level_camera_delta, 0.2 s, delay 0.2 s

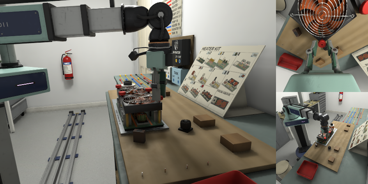R 62 149 569, 0 100 0, 50 0 87, 31. Base. Camera 276, -1 24 97, 100 3 0

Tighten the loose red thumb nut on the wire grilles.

R500500500500567500486 B500500500
